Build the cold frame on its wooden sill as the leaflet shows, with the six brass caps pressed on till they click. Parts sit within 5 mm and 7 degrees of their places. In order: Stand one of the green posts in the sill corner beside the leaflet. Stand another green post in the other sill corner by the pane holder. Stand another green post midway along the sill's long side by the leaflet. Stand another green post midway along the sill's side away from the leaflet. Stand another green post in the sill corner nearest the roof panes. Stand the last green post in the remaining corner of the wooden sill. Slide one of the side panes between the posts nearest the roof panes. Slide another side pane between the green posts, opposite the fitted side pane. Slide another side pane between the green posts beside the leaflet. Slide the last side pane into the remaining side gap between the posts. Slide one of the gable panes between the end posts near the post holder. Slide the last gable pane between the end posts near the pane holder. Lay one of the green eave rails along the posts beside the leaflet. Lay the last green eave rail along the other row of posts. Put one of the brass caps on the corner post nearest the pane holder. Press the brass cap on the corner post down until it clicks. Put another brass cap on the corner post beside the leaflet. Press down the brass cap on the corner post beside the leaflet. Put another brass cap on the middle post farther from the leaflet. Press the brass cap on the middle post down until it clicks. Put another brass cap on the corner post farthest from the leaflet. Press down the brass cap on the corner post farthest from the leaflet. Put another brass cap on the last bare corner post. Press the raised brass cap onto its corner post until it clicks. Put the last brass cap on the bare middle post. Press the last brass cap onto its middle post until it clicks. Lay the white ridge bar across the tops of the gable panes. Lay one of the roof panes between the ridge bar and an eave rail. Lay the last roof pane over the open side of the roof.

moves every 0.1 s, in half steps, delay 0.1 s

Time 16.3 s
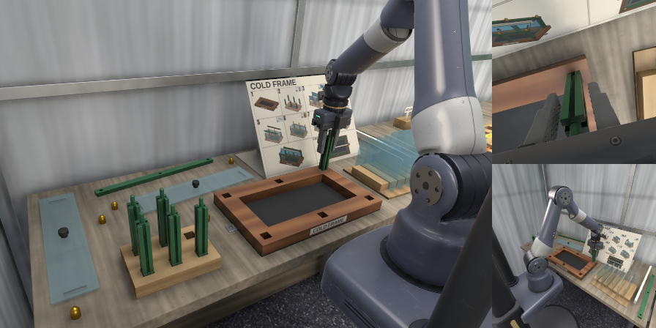C527 R570600478499600501586500550036e583485417

R503478499
R501458498
R499440497
R498420495
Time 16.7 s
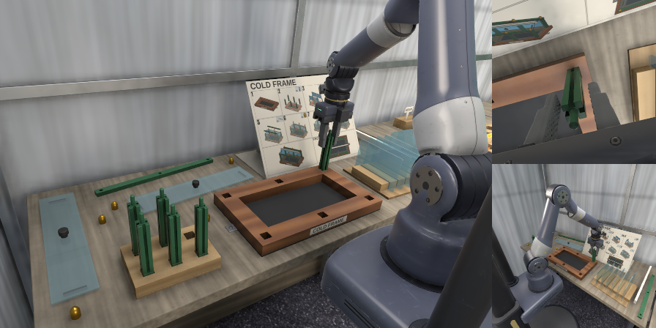C527 R570591478499600501586500550036e585482412

R496406491
R485402481
R473406468
R461422453
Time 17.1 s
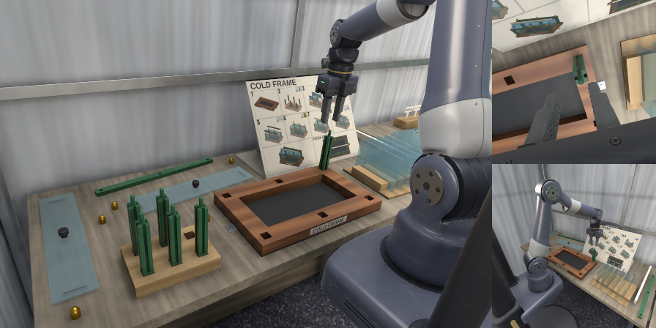C527 R567571474499600501586500550036e586477400

R448438440
R440462429
R436484422
R433498421
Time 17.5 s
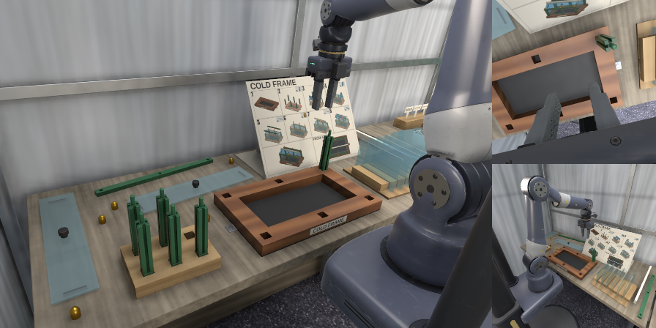C527 R554562459499600501586500550036e586474387

R435508422
R435514422
R433516421
R434516423
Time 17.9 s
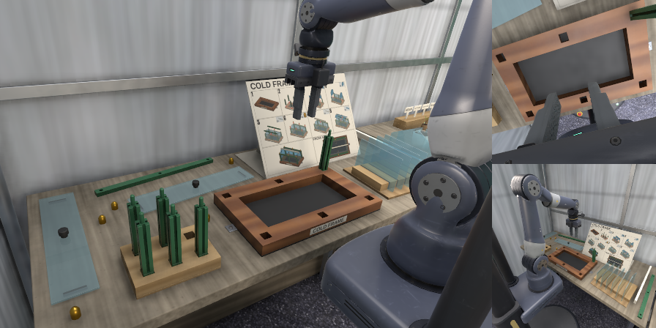C527 R539564442500600501586500550036e586473380

R433516421
R431514420
R432514422
R432516422498502499500
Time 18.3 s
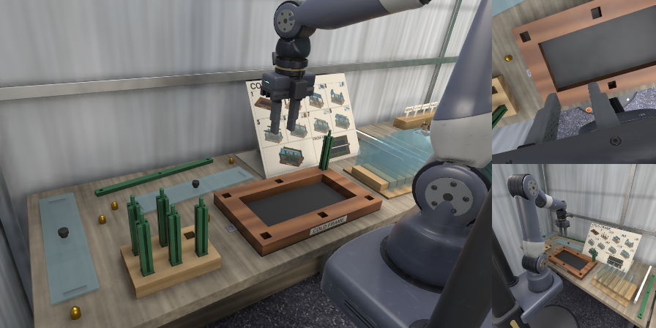C527 R524567425499600501586500550036e584473378

R432516422
R432516422499500502500
R433516421
R433516421
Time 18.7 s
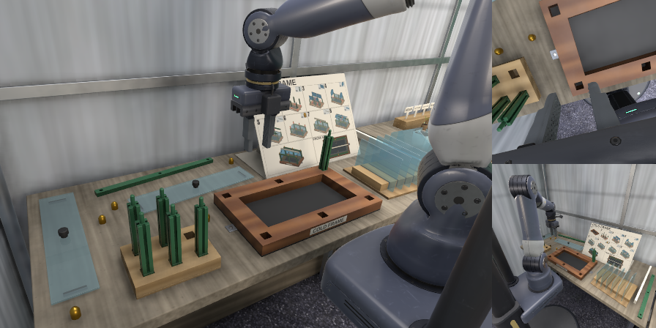C527 R509571408500600501587500550036e578474378

R434516423
R432518422
R435518426
R441518431
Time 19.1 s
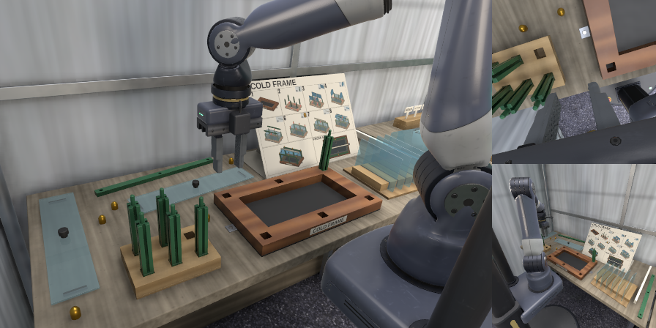C527 R494575391500600501587500550036e567476376

R452518444
R467518463
R481516479
R494508490
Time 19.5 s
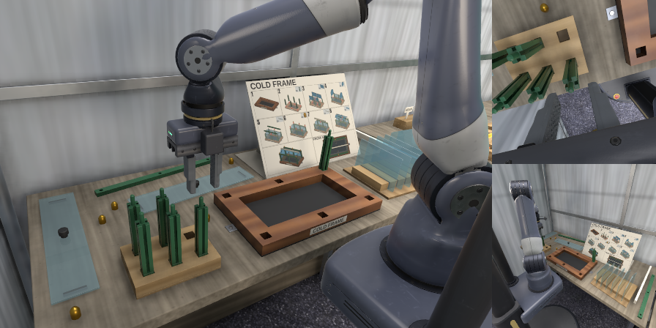C527 R486579382500600501587500550036e559479374

hold
hold
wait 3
R503498504
hold
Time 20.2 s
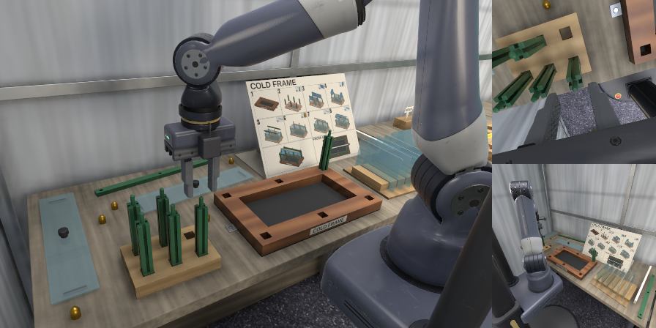C527 R485579382499600501587500550036e559479374

hold
hold
R501514503
R501530503
R502550501
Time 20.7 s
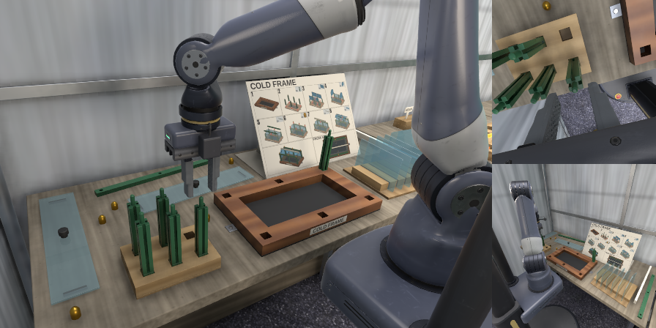C527 R485581382499600501587500550036e557480374

R504566502
R504564502
R502554501
R502538501
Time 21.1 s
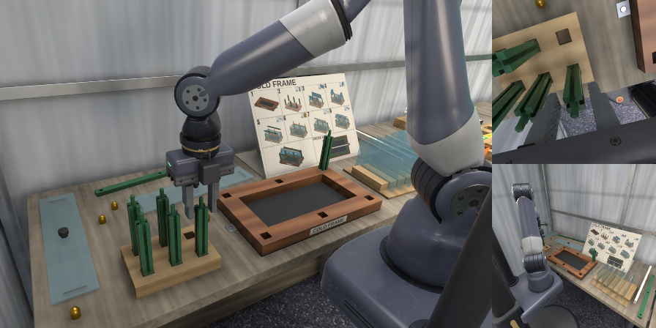C527 R485594382500600501587500550036e550483375

R502526501
R502512501
hold
hold
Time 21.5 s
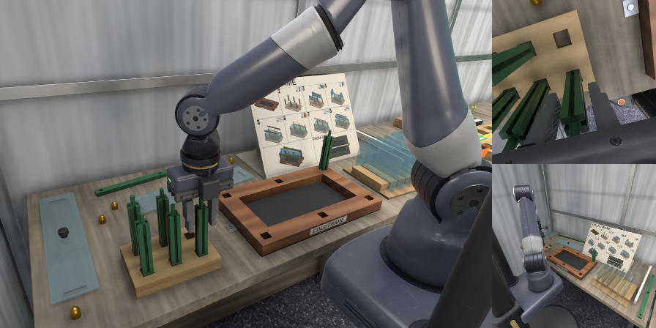C527 R485600382499600501587500550036e548484375

R503498499500500500465
hold
R502500501
hold
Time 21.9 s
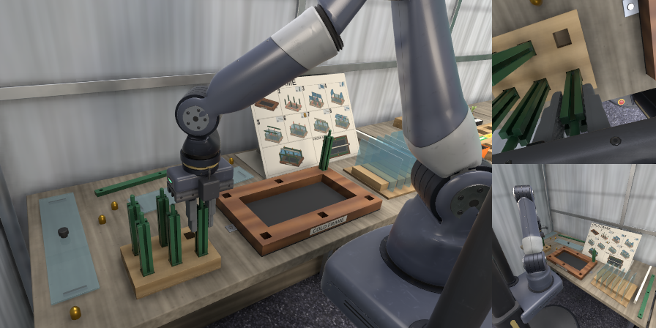C527 R485599382499600501587500550020e548484375

hold
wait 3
R502490501
R502476501
R503458499
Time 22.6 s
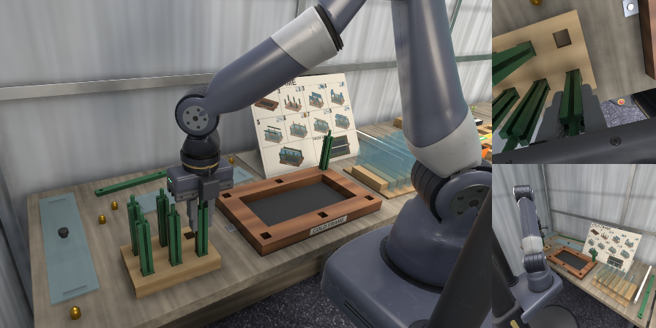C527 R485598382499600501587500550020e549484375

R506448501
R528454515
R554468530
R576482541
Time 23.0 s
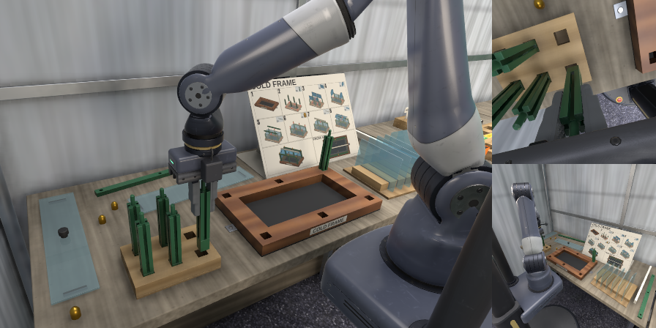C527 R489589384499600501587500550020e559479376

R586490546
R593494550
R595496551
R593496550
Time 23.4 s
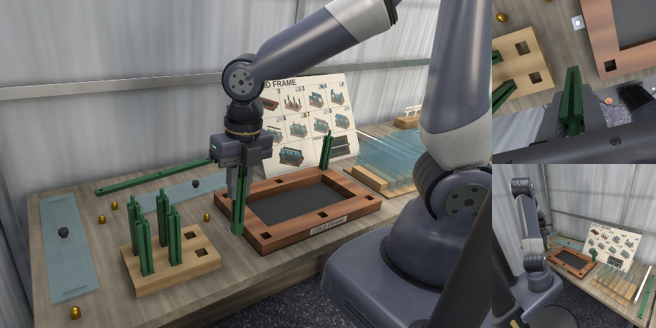C527 R508587395499600500587501550020e573475377

R595498551
R593498550
R594498553
R593498552
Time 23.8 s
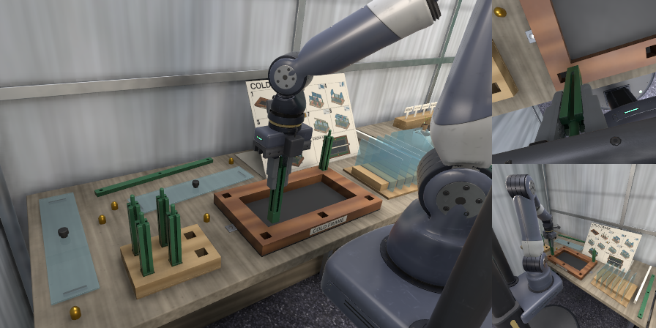C527 R529587405499600500587501550020e587472375

R593498550501498498500
R593498550
R593498552
R593498552
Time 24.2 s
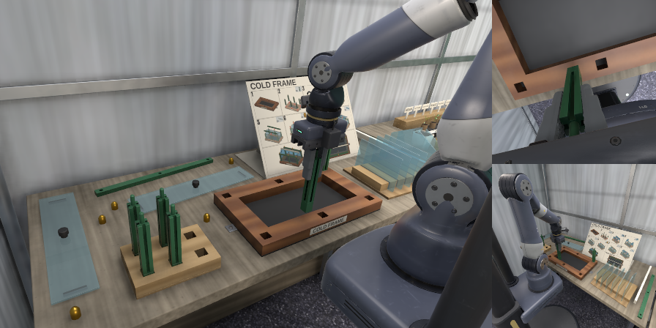C527 R549587416499600500586501551020e594472370

R594498553
R596500554
R594500553
R594502553
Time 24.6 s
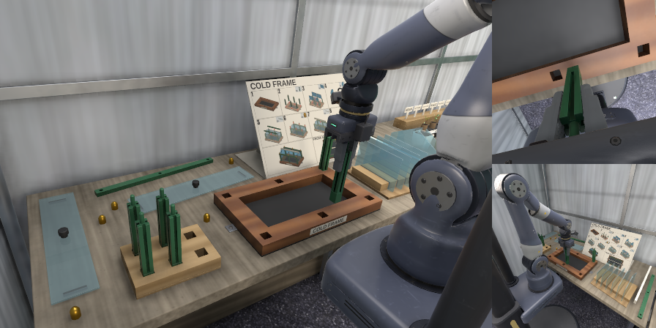C527 R569587427499600500586501551020e594472369

R591504551
R582508546
R568510539
R549514527
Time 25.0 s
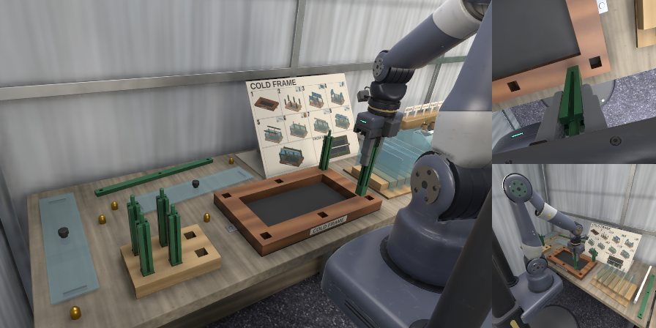C527 R588588437499600500586500551020e593472376

R529514517
R513508509
hold
hold
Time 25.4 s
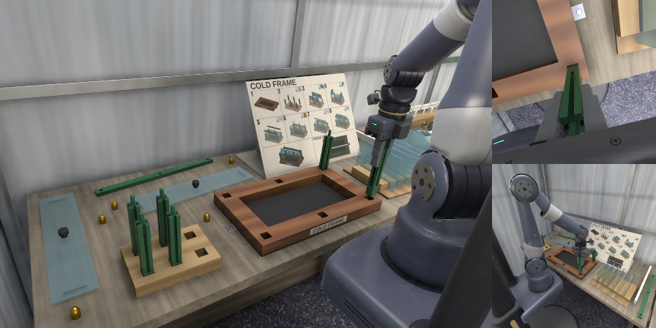C527 R593590440500600501586500551020e594472379

R500500500
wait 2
R498500499
hold
R500500500
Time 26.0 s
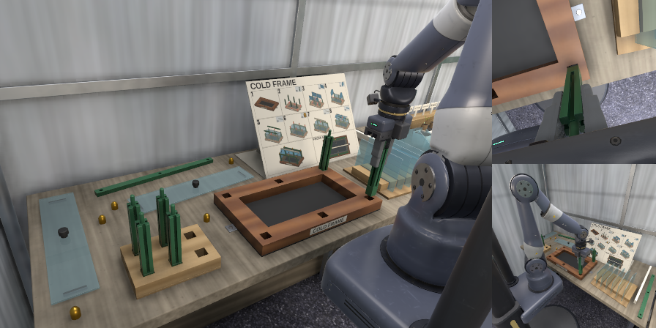C527 R593590440500600501586500551020e594472379

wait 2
R500506500
R501512498
R501516498
R500518500
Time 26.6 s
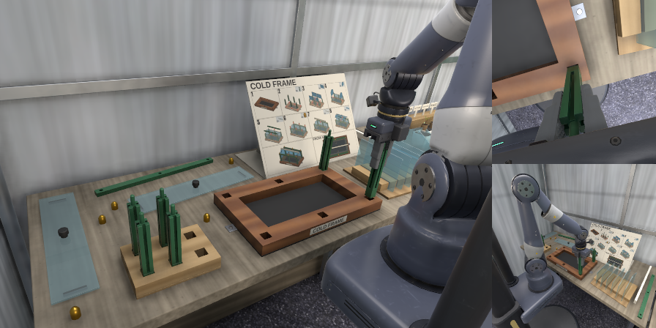C527 R593592439500600501586500551020e594473381

R500524500
R502530501
R500528500
R500522500
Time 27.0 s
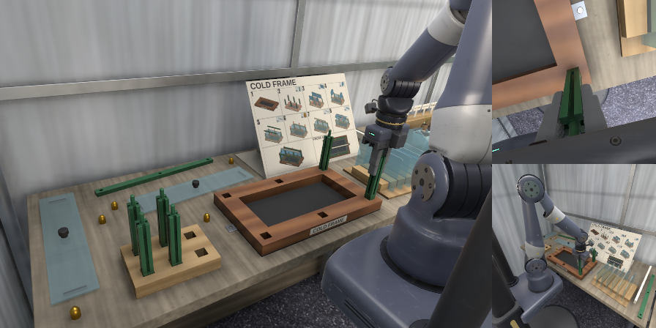C527 R593598439500600501586500551020e593474387

R500510500
hold
hold
R502502501500500500516
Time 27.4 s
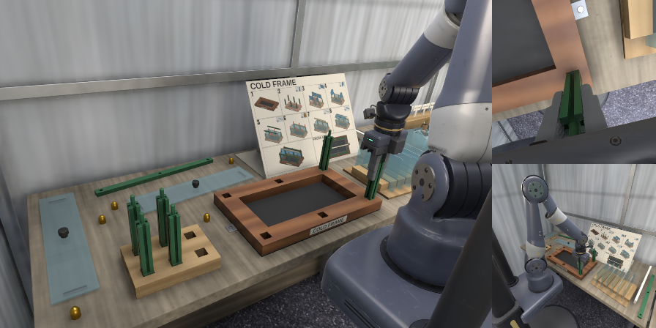C527 R593600439500600501586500551020e593474389

hold
R500500500
hold
R500498500
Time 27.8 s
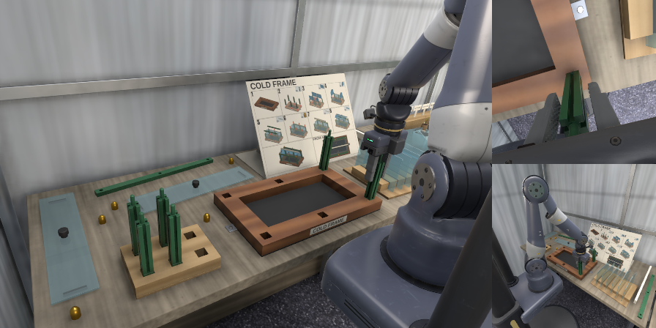C527 R593600439500600501586500551036e593474389

R500490500
R500478500
R500458500
R500438500
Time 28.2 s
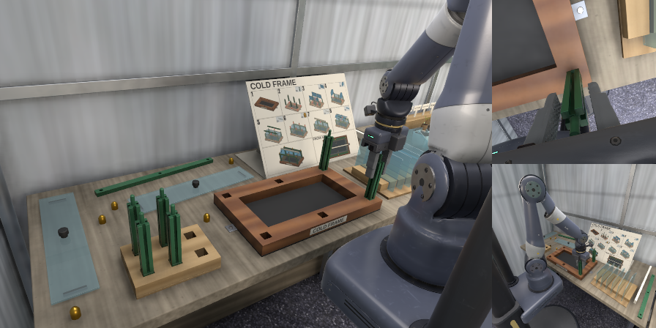C527 R593595440500600501586500551036e593473384

R497416496
R489402495
R474400489
R455404482
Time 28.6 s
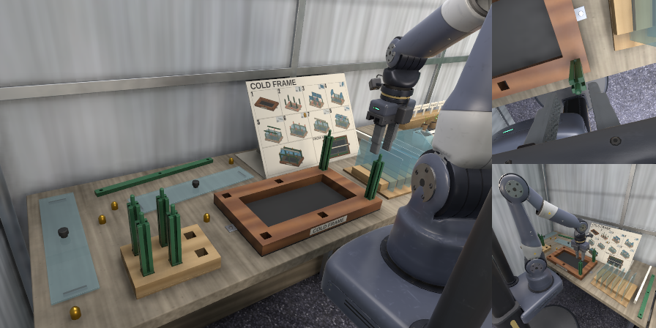C527 R590575438500600501586499551036e594472366

R435422473
R419446465
R407470462
R401488461
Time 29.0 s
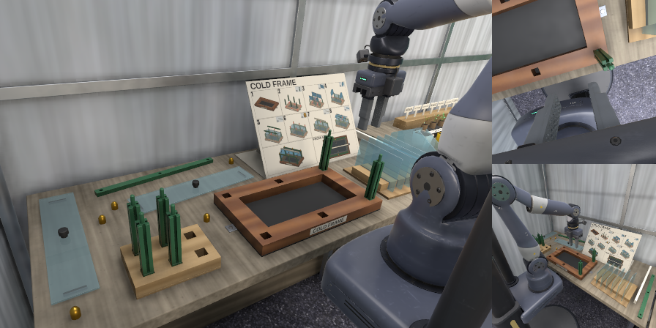C527 R573562431500600501586499550036e599473357

R396504458
R396512458
R396516458
R396518458
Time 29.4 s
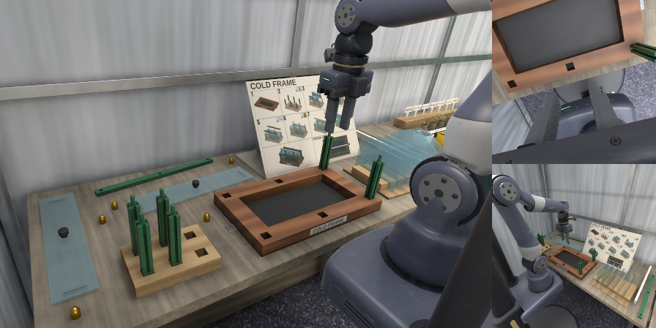C527 R551563423501600501586499551036e601473362

R396518458
R396518458499502502500
R398518459
R398518459
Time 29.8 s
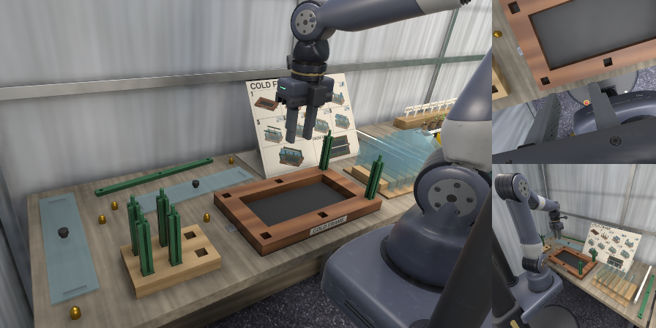C527 R529567414500600501587499550036e593472372

R398518459
R396518458
R398518459
R399518460
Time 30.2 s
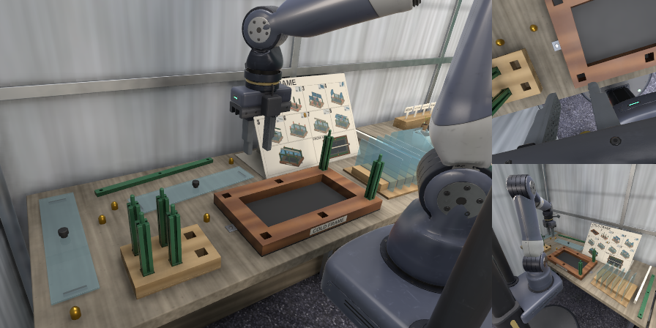C527 R507570405500600501587499550036e577474377

R398518457
R398518457
R398520457
R402520459
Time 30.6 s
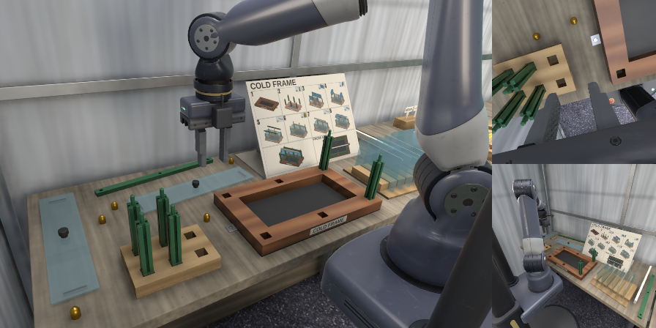C527 R484573396500600501587499550036e559479378

R411522463
R428522470
R448520478
R471516487
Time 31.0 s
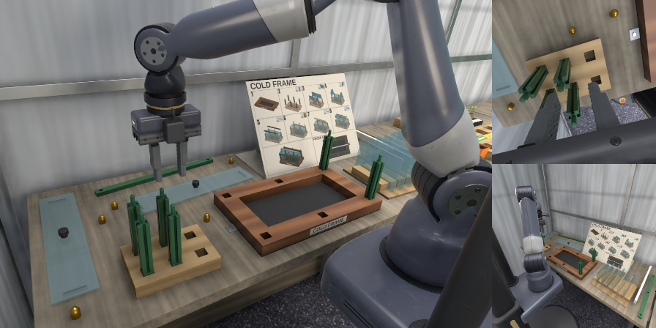C527 R468578389500600501587500550036e545487378

R488508496
hold
hold
hold
hold
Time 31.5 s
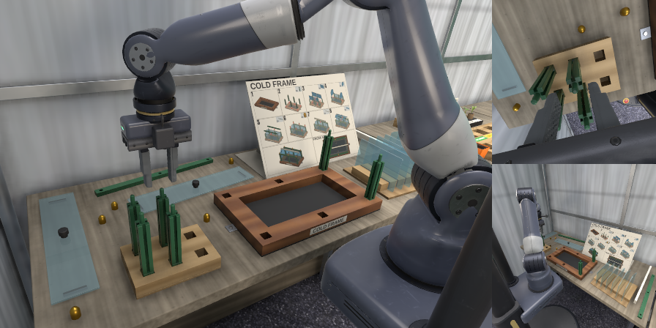C527 R466579389500600500587500550036e543488377

hold
R504498500
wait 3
R502512501
R503528499
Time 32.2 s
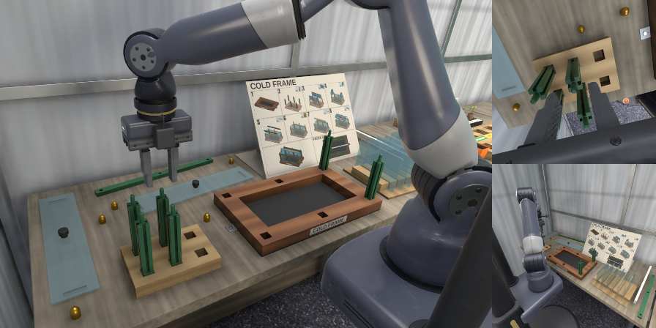C527 R466580389500600500587500550036e543488378

R503550499
R502566501
R502566501
R502554501
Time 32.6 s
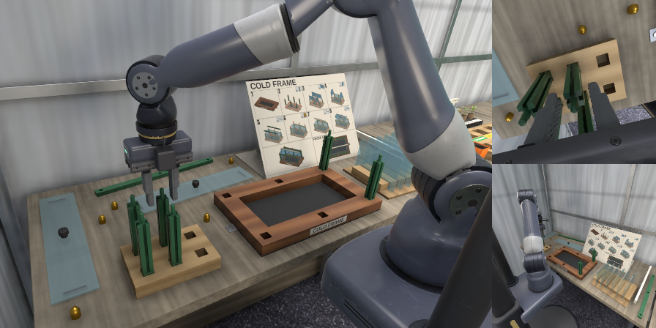C527 R466593389500600500587500550036e538491378

R503538499
R503526499
R503512499
hold
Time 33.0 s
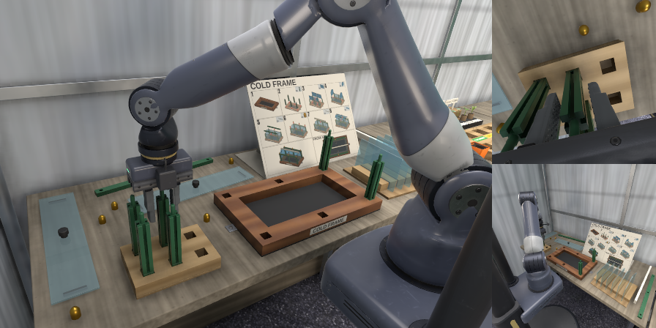C527 R466599388500600500587500550036e536493378

R502498501
R502498501500500500464
hold
hold
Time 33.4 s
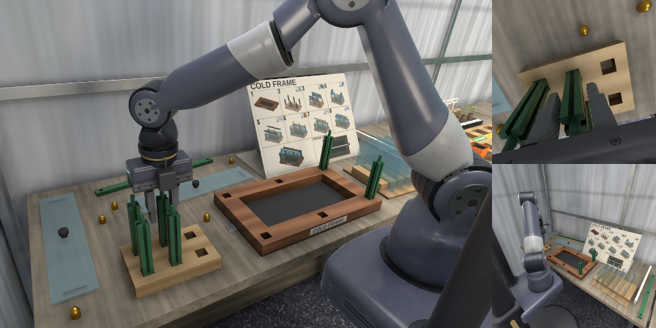C527 R466599389500600500587500550023e535493378

hold
hold
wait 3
R502488501
R502476501
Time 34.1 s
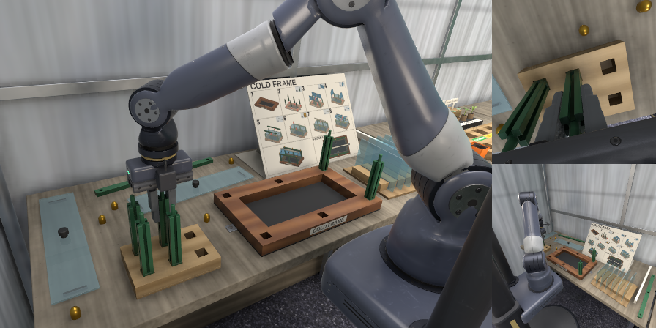C527 R466599389500600500587500550020e536493378

R503460499
R505450503
R523454521
R542468542
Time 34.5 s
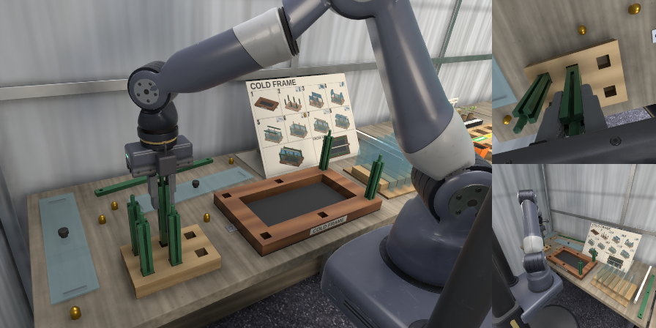C527 R468590390500600501587500550020e541489379

R558480559
R568488569
R574494574
R574496574
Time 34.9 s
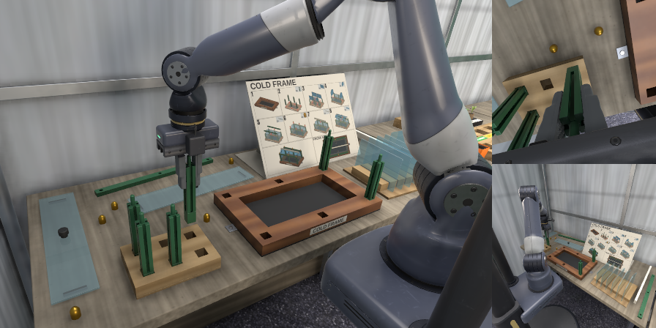C527 R482587405499600500587500550020e551484384

R573496573
R574496574
R571498572
R573498573500498500500
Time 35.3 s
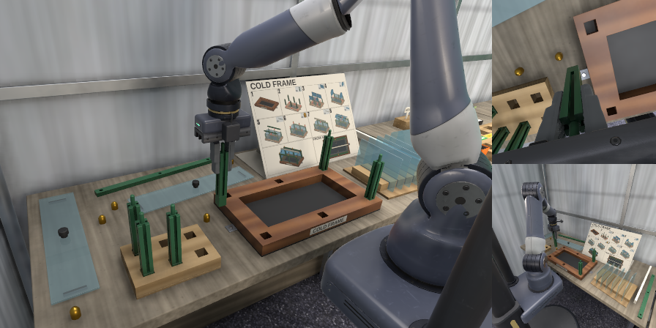C527 R498587420499600500587500550020e560480388

R573498573
R574498574
R574498574
R573498573
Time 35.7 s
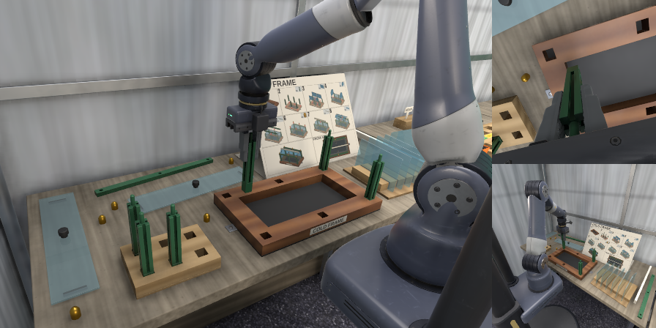C527 R513587436499600500586501551020e567479393

R573500573
R569504571
R561508561
R551510551
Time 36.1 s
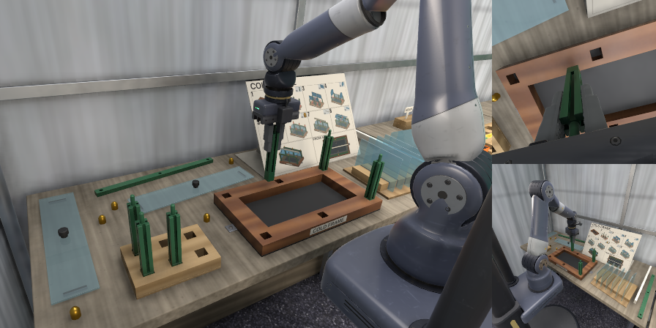C527 R528588451499600500586501551020e571479398

R535512536
R521512520
R510508507
hold
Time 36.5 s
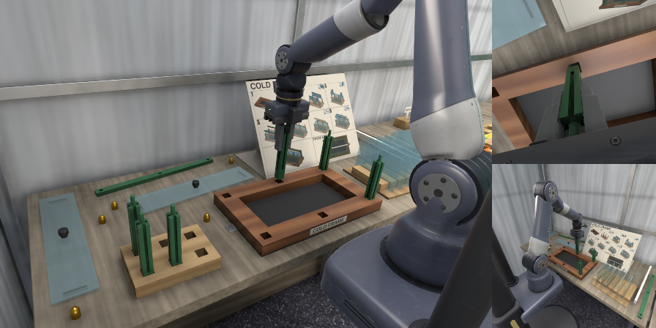C527 R534590457500600500586500551020e572480402

hold
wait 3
R498498499
hold
R501498498
